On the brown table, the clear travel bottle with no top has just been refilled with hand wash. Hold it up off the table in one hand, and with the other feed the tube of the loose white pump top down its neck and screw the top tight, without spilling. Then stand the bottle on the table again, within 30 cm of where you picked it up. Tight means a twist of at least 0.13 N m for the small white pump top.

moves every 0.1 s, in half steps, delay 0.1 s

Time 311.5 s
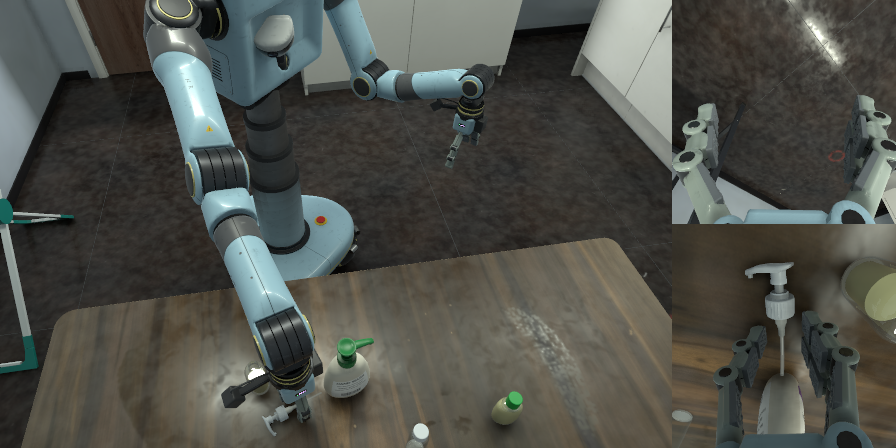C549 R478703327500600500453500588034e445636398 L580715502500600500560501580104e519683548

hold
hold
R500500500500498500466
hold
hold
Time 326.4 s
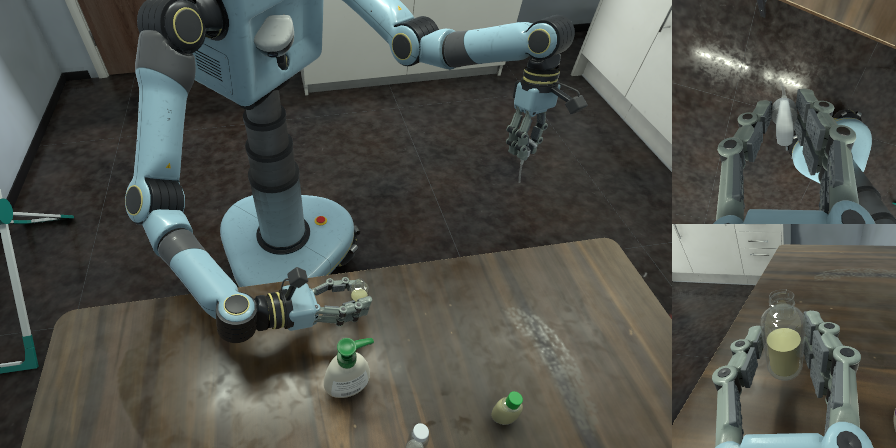C549 R508687373594518531531499405036e404669416 L594662443502597477409492459022e541635510

R601496574496490500500
R601496574496490500500
R603494572496492500500
R603496572498492500500
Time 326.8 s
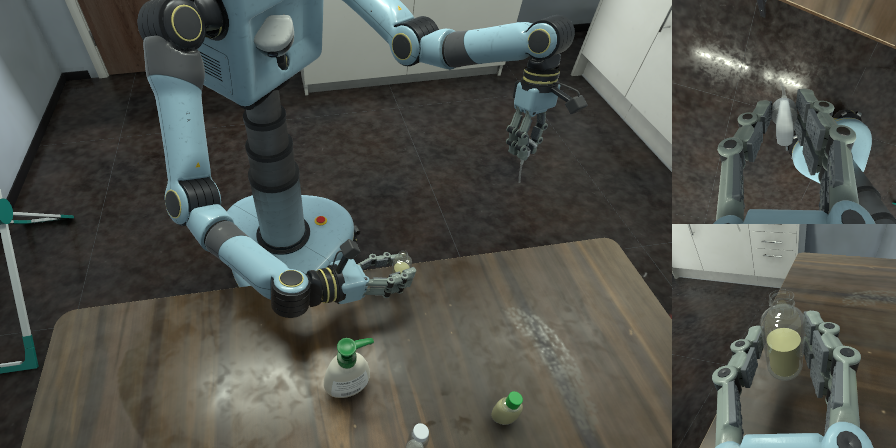C549 R530686388591518537538496408036e420675423 L594662443502597477409492459022e541635510

R603498572498492500500
R603502572496494500500
R603506572496494500500
R601510572496494500500
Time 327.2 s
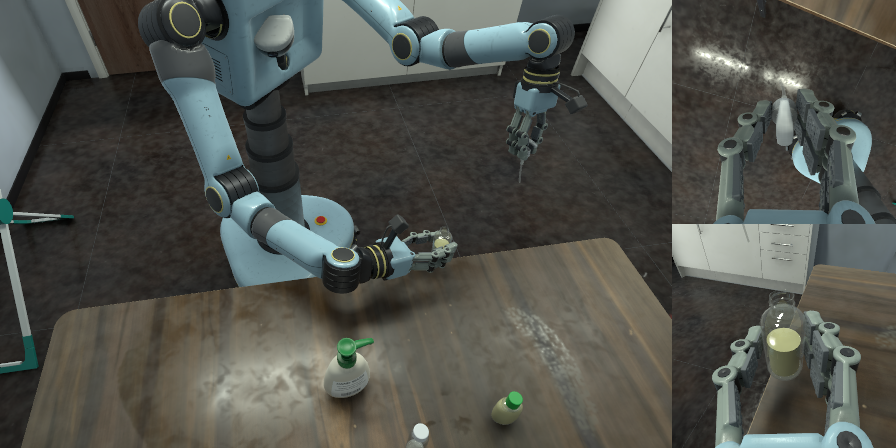C549 R551687403589518541543494410036e439677431 L594662443502597477409492459022e541635510

R601514572496496500500
R601518574494498500500
R599520576490498500500
R597524576488500501500
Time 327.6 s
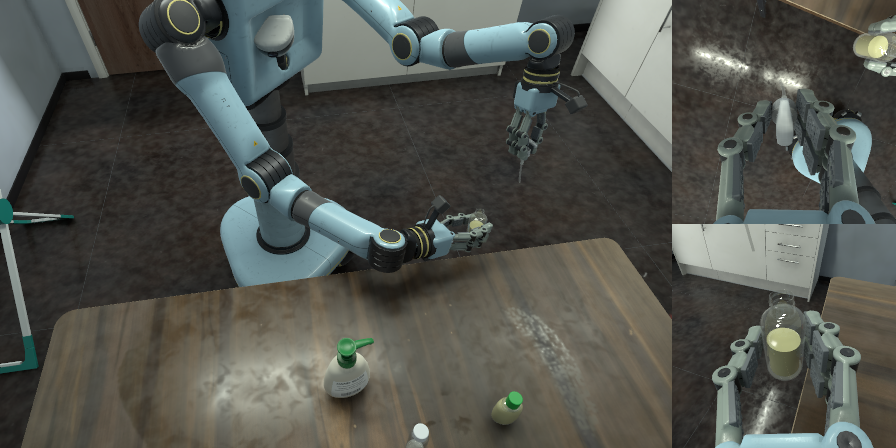C549 R572690417588519543546491411036e456674439 L594662443502597477409492459022e541635510

R593526576484500501500
R581524572482500503500
R567520563482502503500
R544514544486502503500
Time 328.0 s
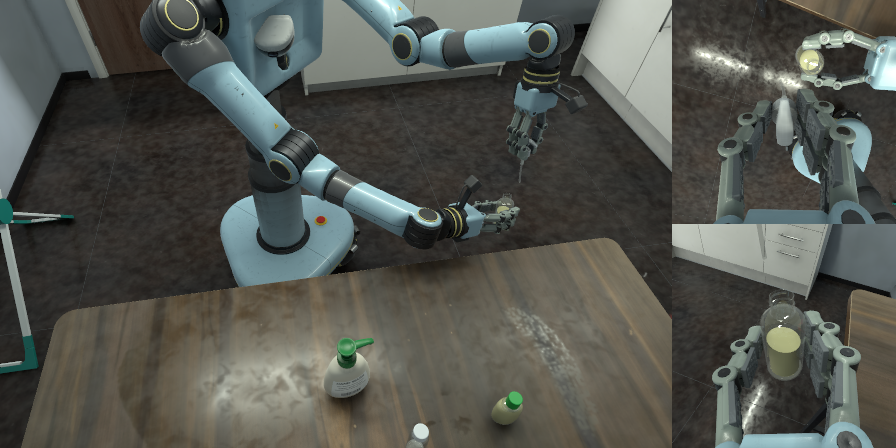C549 R590695432588525541546482413036e471667446 L594662443502597477409492459022e541635510

R525508527490500502500
R511502513
hold
hold
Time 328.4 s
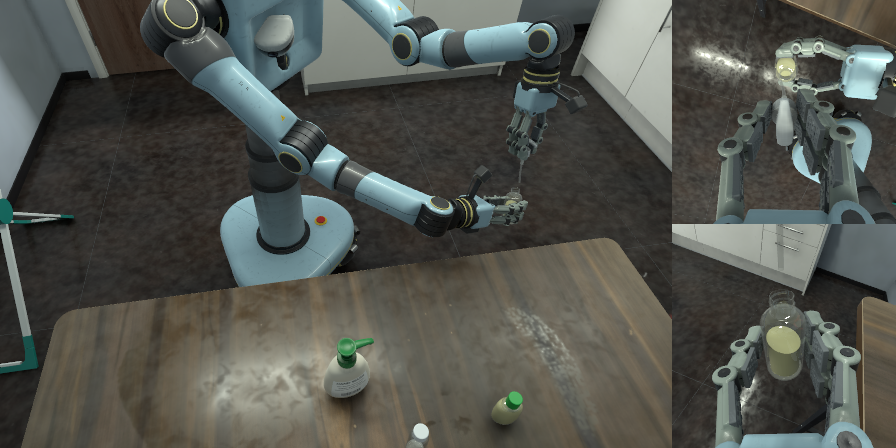C549 R595697437588528539546478414036e476663450 L594662443502597477409492459022e541635510

hold
hold
hold
hold
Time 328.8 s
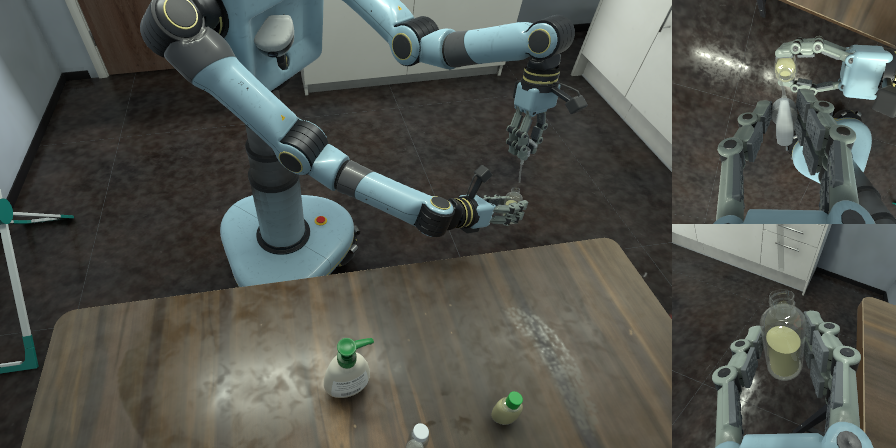C549 R595697437588528539546478414036e476663450 L594662443502597477409492459022e541635510

hold
L496502500
L492506496
L490518492
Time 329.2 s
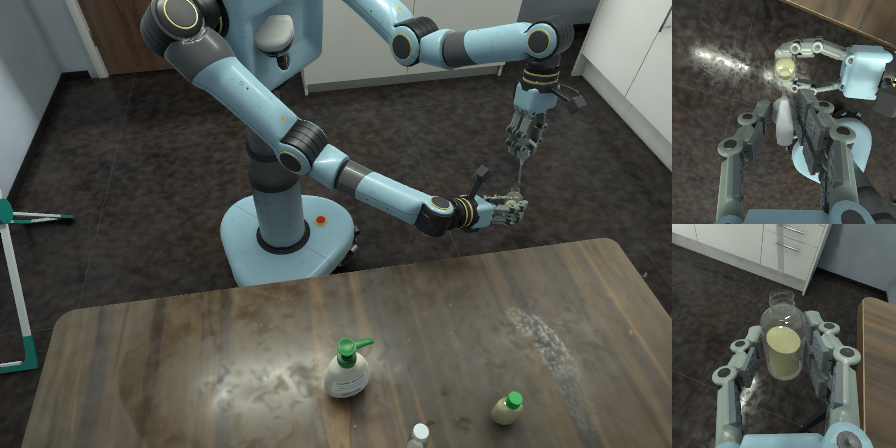C549 R595697437588528540546478414036e476663450 L594663443502597477409492459022e541635510

L491530488
L497546488498498500500
L503554488
L504558490
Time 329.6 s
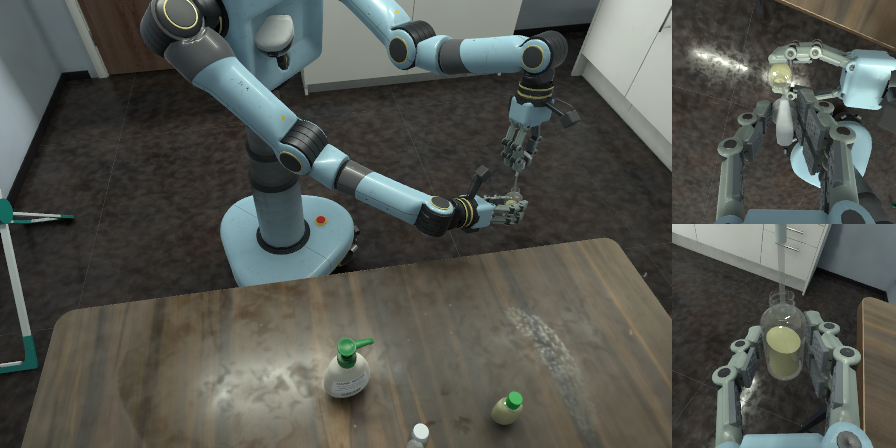C549 R595697437588528539546478414036e476663450 L593670440502597477410492458022e539637509

L504550490
L504536494
L502520496
hold
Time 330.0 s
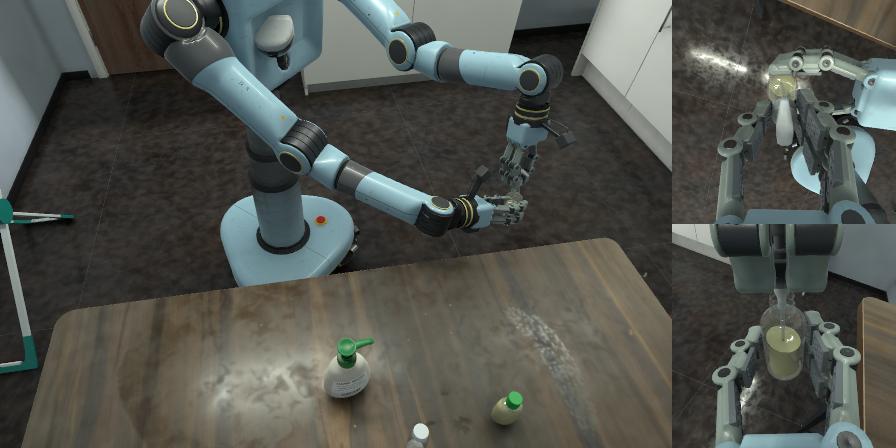C549 R595697437588528539546478414036e476663450 L594680439502597477410492458022e539638510

hold
hold
hold
hold
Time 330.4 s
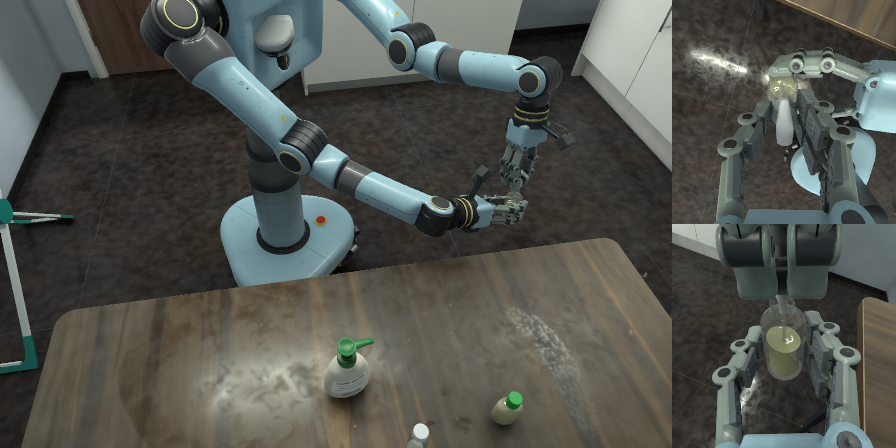C549 R595697437588528540546478414036e476663450 L594680438502597476410492458022e539639510

L498498502
hold
hold
hold
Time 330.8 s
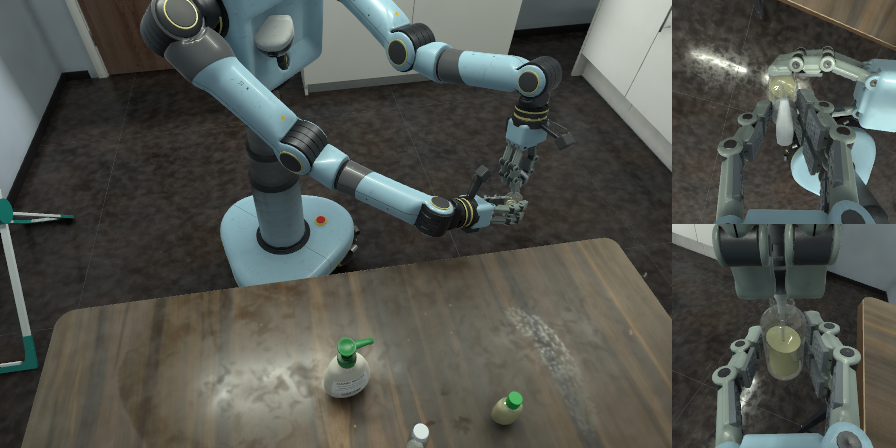C549 R595697437588528540546478414036e476663450 L593680439502597476410492458022e539639510

hold
hold
hold
hold
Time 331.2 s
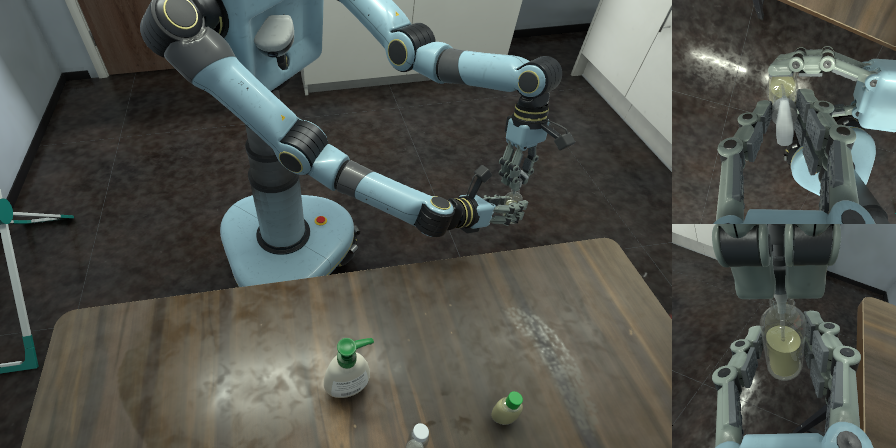C549 R595697437588528540546478414036e476663450 L593680439502597476410492458022e539639510

hold
hold
hold
hold
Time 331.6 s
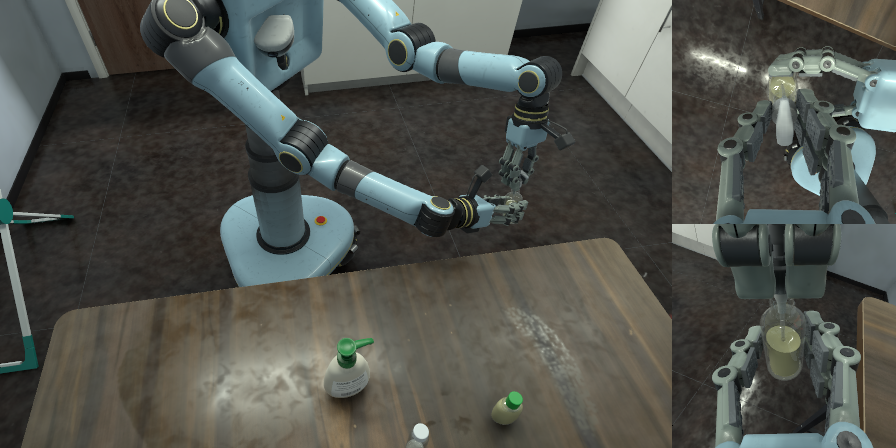C549 R595697437588528540546478414036e476663450 L593680439502597476410492458022e539639510

hold
hold
hold
hold
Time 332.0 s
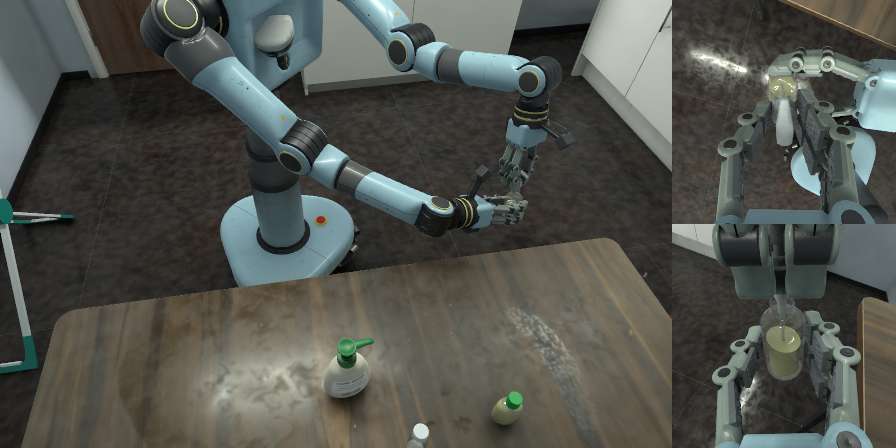C549 R595697437588528540546478414036e476663450 L593680439502597476410492458022e539639510

L500502500
L500506500500500498500
L502514498
L502518496
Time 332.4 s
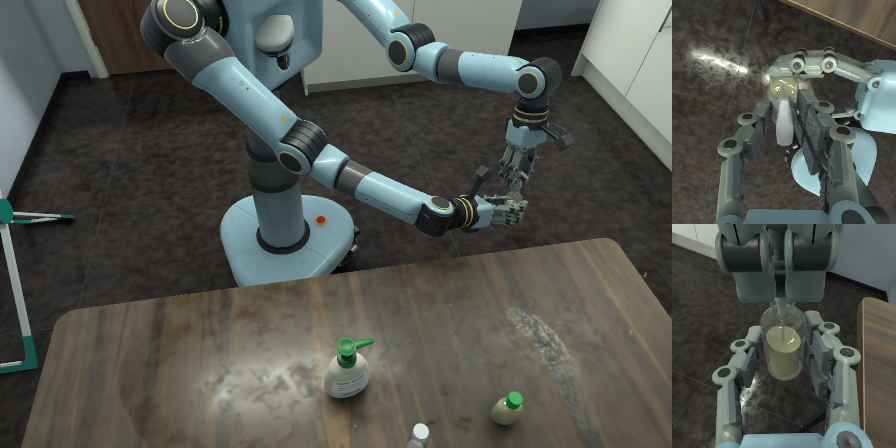C549 R595697437588528540546478414036e476663450 L594681438503597477409493458022e539639510

L502516496
L500514498
L500512498
hold
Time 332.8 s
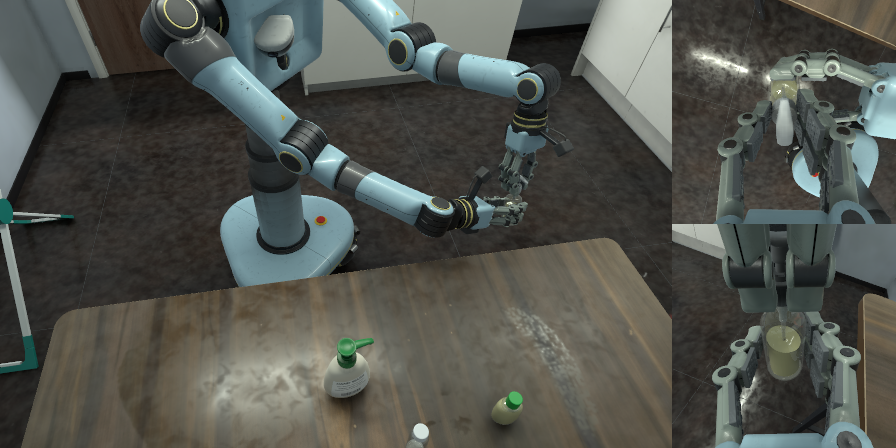C549 R595697437588528539546478414036e476663449 L594684438503597477410493458022e539638510

R500496502
R500494502500500500500
hold
hold
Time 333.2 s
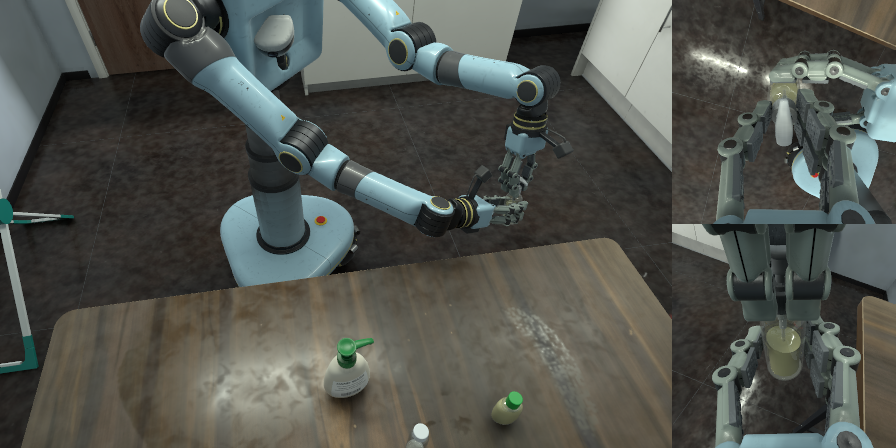C549 R595697437588528539546478414036e476663450 L594684438503597477409492458022e539638510

hold
hold
hold
hold
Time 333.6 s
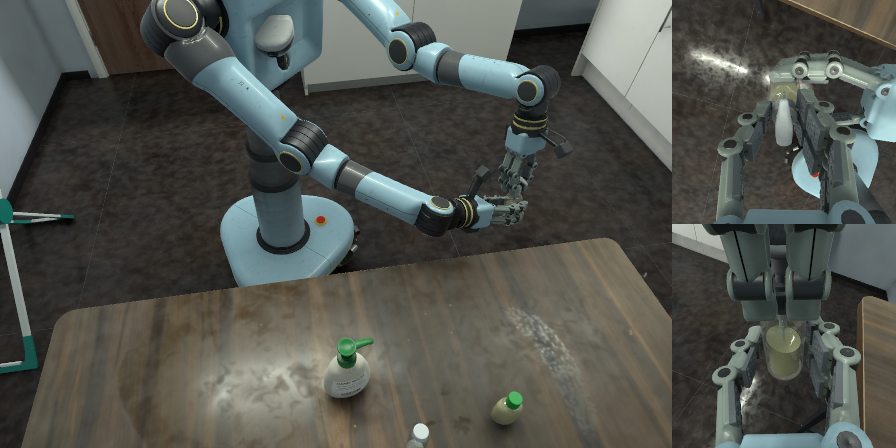C549 R595697437588528539546478414036e476663450 L594684438503597477409492458022e539638510

hold
hold
hold
hold
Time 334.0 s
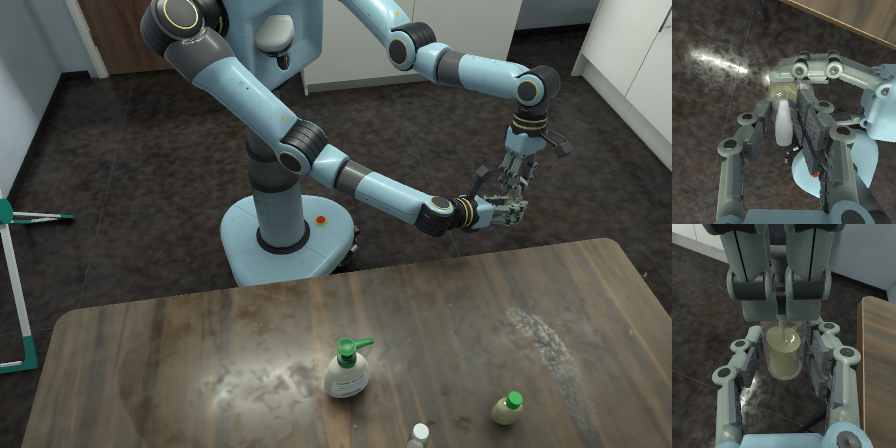C549 R595697437588528539546478414036e476663450 L594684438503597477409492458022e539638510

hold
hold
L498502500503544488500
L498502500503590478500
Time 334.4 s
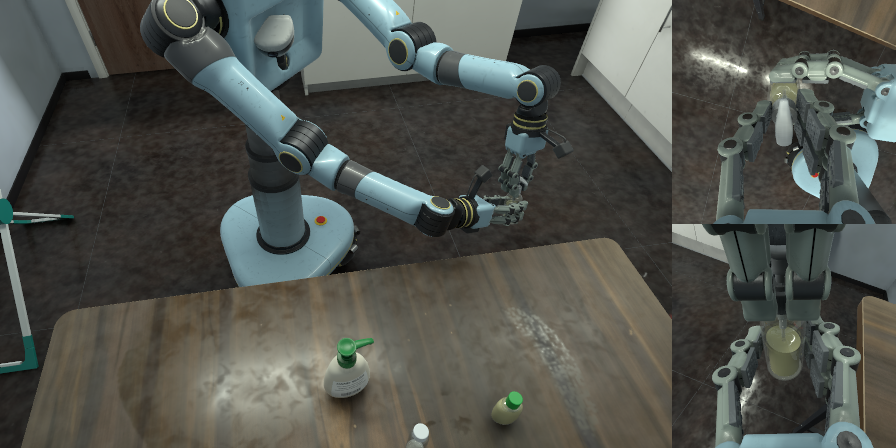C549 R595697437588528539546478414036e476663450 L594684438503597477405495468022e539638510

L498502500505612472500
L500502500505612472500
L500502500505612472500
L500502500503614474500
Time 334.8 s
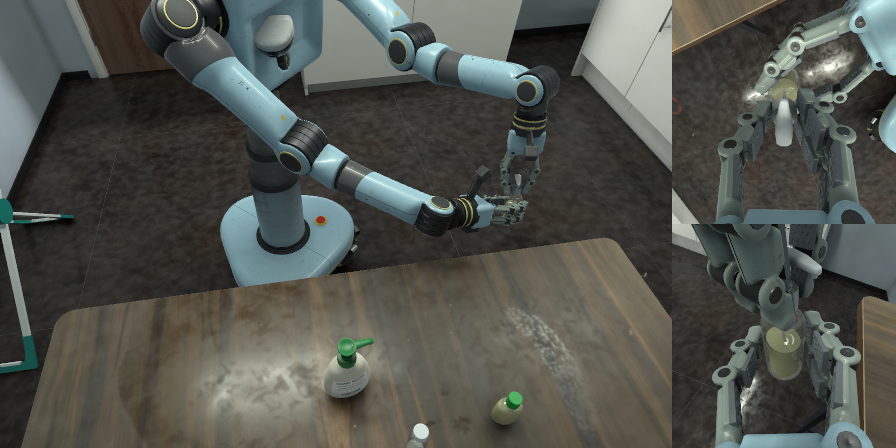C549 R596697437588528539546478414036e476663450 L594684437503597477412514545022e539638510

R498498502 L498502500505614474500
L498502500505614472500
L498502500505614472500
L500502502505612474500
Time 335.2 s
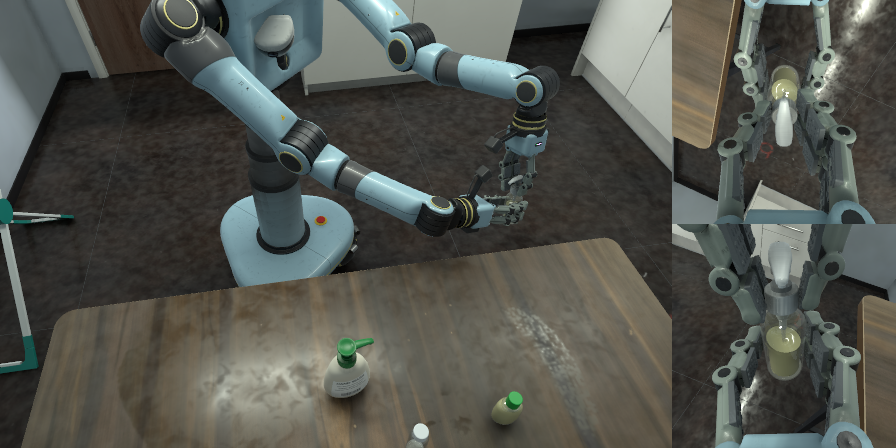C549 R595697437588528539545479414036e476663450 L594685437503597476476524594022e539639510

L500502502505612474500
L500500502505614472500
L500500500505614472500
L500500500505612472500
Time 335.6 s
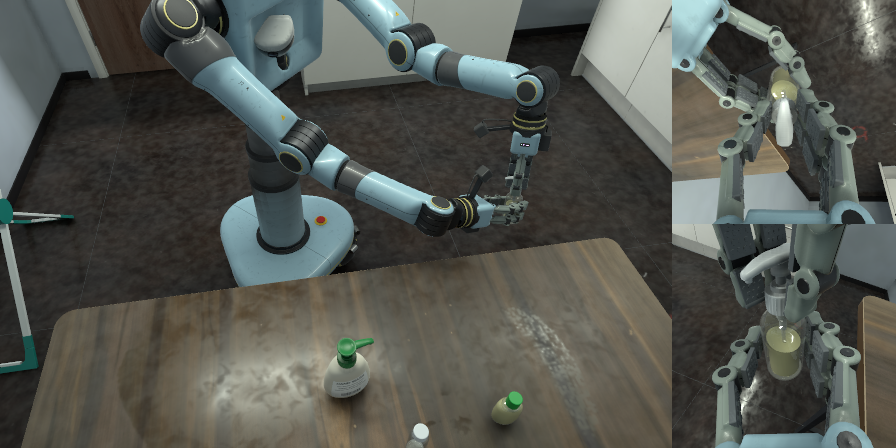C549 R596697437588528539546479414036e476663450 L594685438503597476546520586022e539639510

L500500500505612472500
L500502500505614472500
R498498502 L500500500505614472500
L500500500503612470500
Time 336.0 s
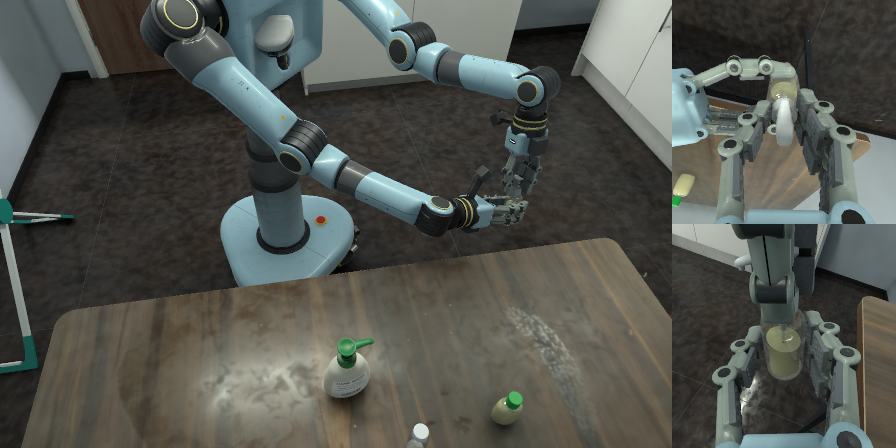C549 R595697437588528539545478414036e476663450 L594685438502597477599502516022e539638510

L500500500503612470500
L500500500505614472500
L500500498505614472500
L500500500503614472500
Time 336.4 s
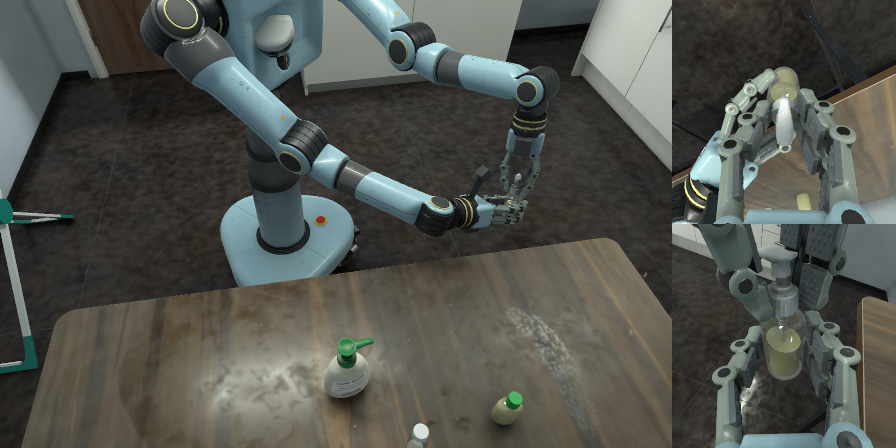C549 R595697437588528539545478414036e476663450 L594685438503597477578484440022e539638510

L500500500503612472500
L500500500503606474500
L500500500503568484500
L498502500502526494540
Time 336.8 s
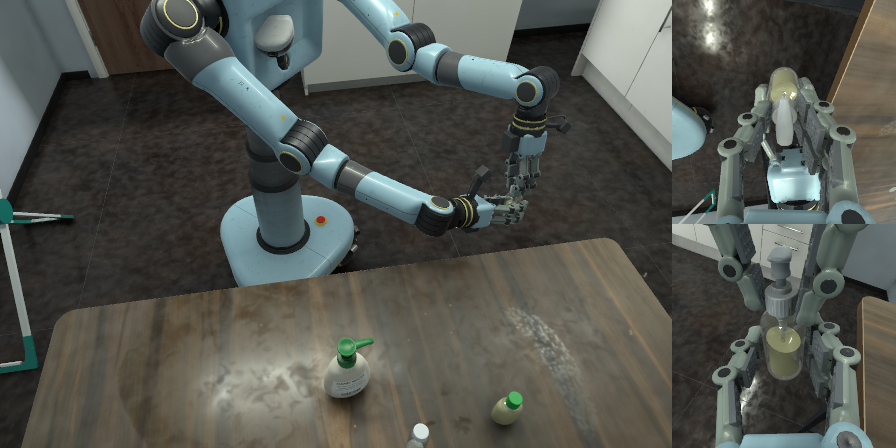C549 R595697437588528539546478414036e476663450 L594685438503597477522476405022e539639510

L498502500500504498540
L498500500500500500540
L500498500500500500536
hold
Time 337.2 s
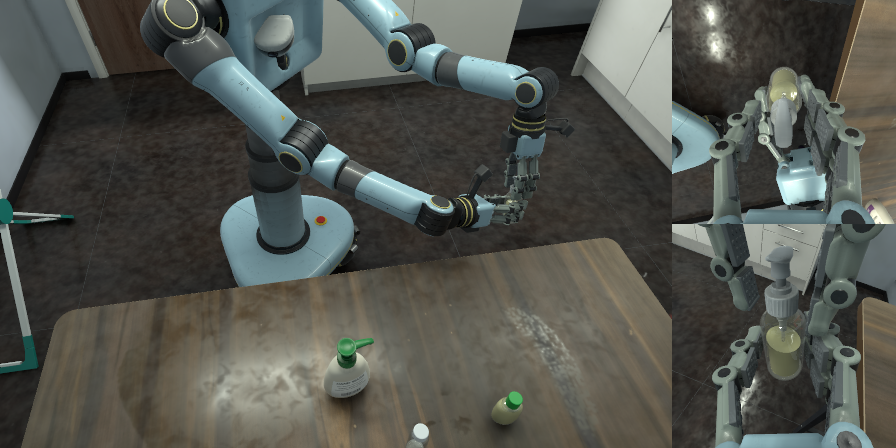C549 R595697437588528539546478414036e476663450 L594685437503597477517476404056e539639510

hold
L500498500500492502500
L500498500500456510500
L500498502497416520500
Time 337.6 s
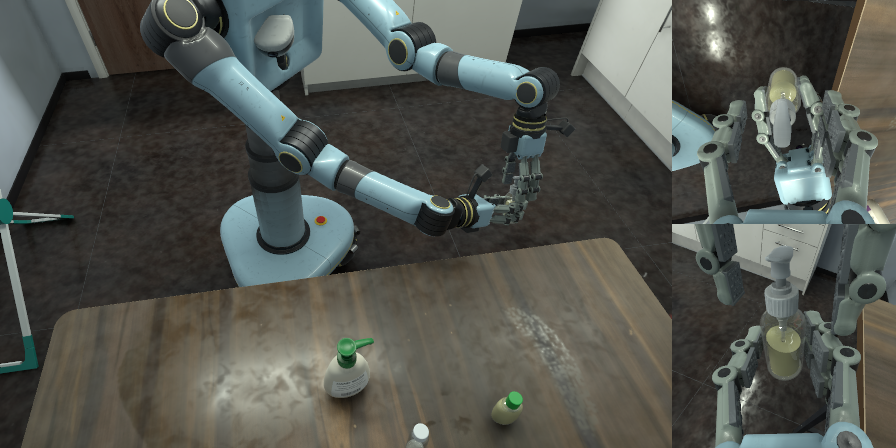C549 R595697437588528539546478414036e476663450 L594685437503597477523477405066e539638510

L498498500495394524500
L498498500495390526500
L498500500497390526500
L500500502497390526500
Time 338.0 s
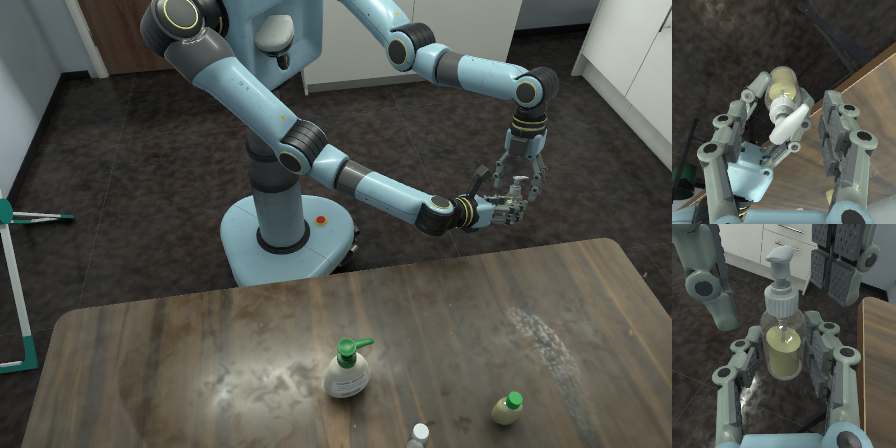C549 R595697437588528539546478414036e476663450 L594685437503597477589487456066e539638510

L500498502495390526500
L498498500495390526500
L498500500495390528500
L498500500497388528500
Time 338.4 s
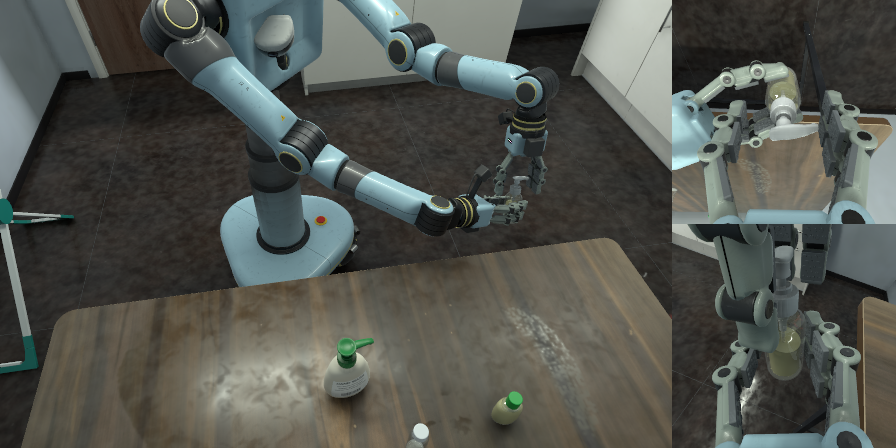C549 R595697437588528539546478414036e476663450 L594685437503597477597502524066e539639510

L500498502497388526500
L500498500497390526500
L500498500495390526500
L500498500495390526500
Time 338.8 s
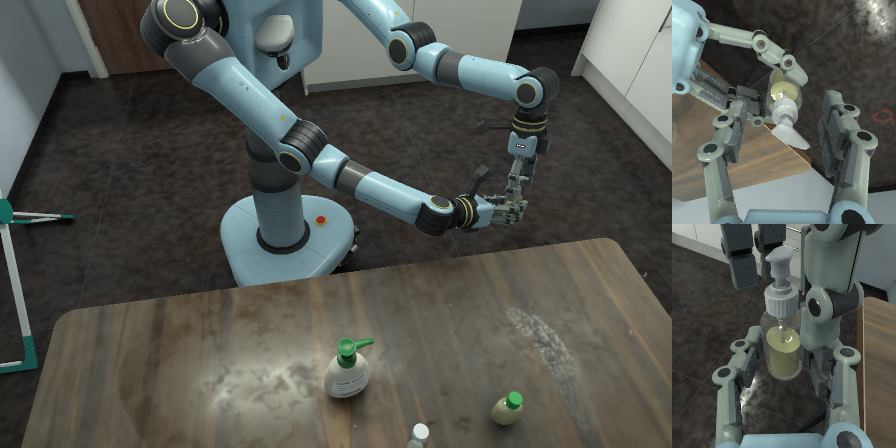C549 R595697437588528539546478414036e476663450 L594685437503597477539520590066e539638510

L500498502495390526500
L500498500497398524500
L498500500497434516500
L498498500
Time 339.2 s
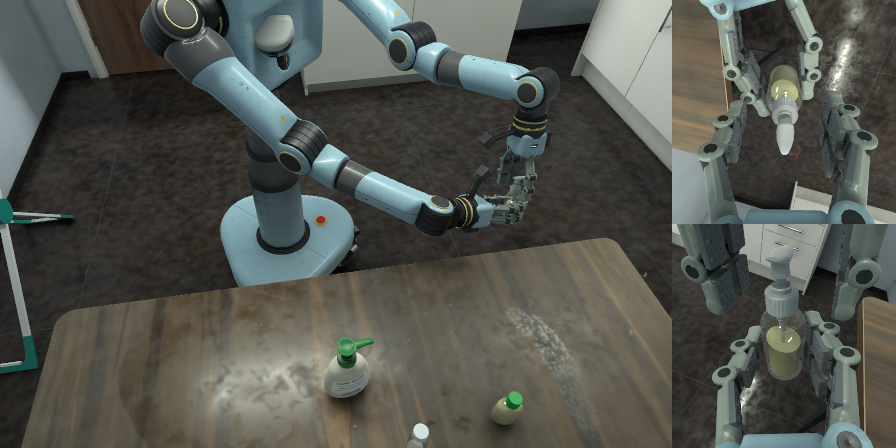C549 R595697437588528539546478414036e476663450 L594685437503597477474523594066e539638510

L498498502500496500500
L500498502500500500460
L498500500500500500460
L500500500500500500460
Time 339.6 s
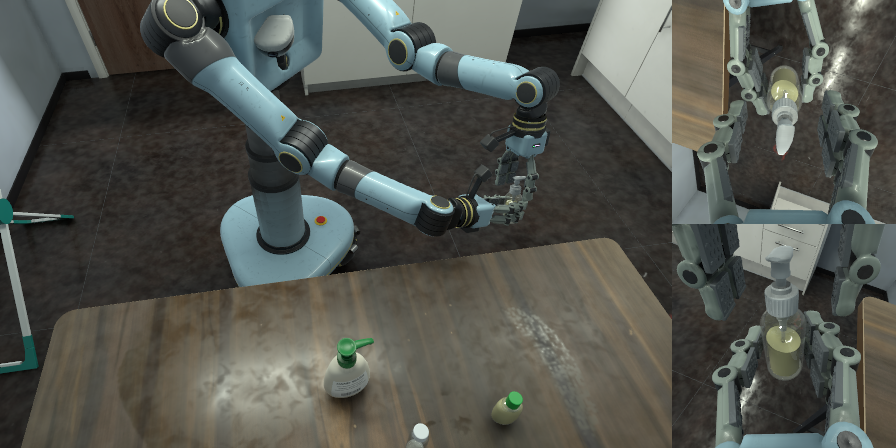C549 R595697437588528539546478414036e476663450 L594685438503597477469523592062e539638510

L500498500500500500460
L500498502500500500460
L500498500500500500470
hold
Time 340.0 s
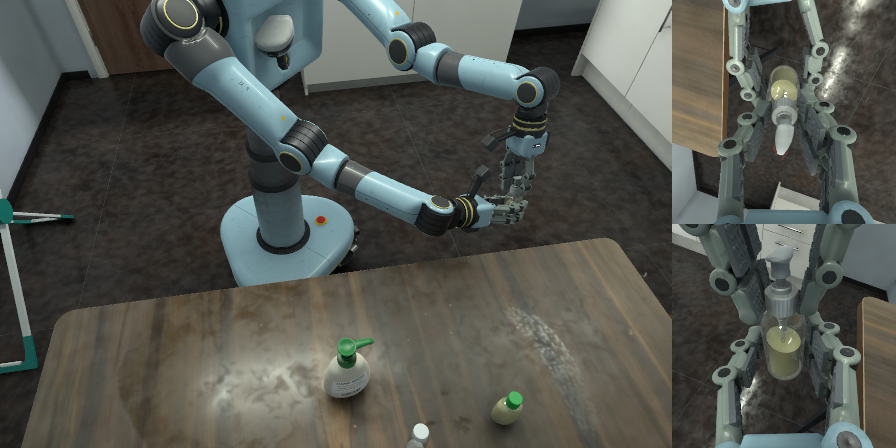C549 R595697437588528539546478414036e476663450 L594685438503597477469523592023e539638510

hold
L498498500500508498500
L498498500501544488500
L498498500503582480500
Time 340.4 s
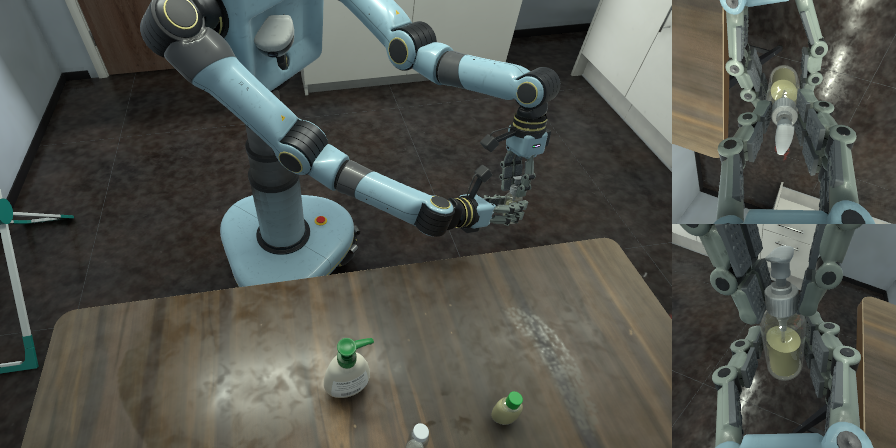C549 R595697437588528539546478414036e476663450 L594685437503597477481523595022e539638510

L500498500503602476500
L500498500503606476500
L500498502505606474500
L498498502505606474500
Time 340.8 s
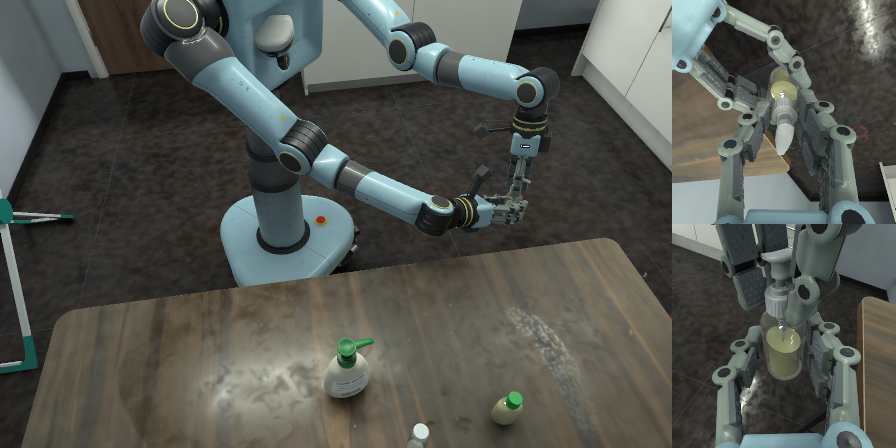C549 R595697437588528539546478414036e476663450 L594685437503597477546520587022e539638510

L498498500505606474500
L500498500505606474500
L500498500505606474500
L500498502503606474500
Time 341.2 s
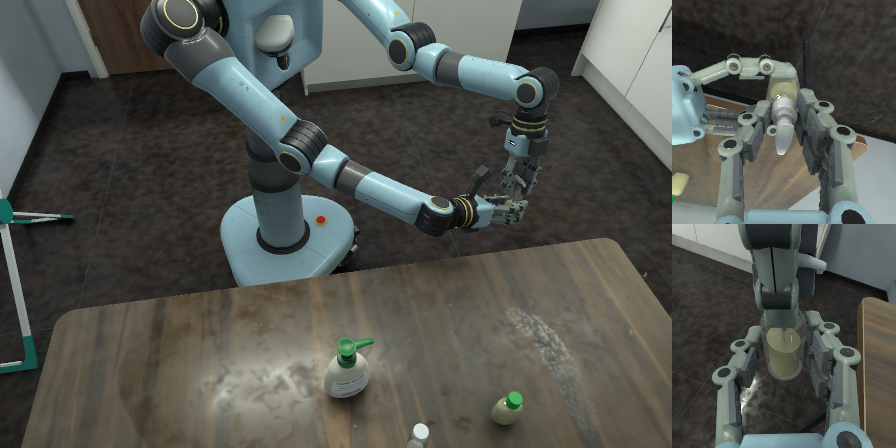C549 R595697437588527539546478414036e476663450 L594685437503597477595504530022e539638510

L500498502503606474500
L500498502505608474500
L500498500505608474500
L500496500503606474500
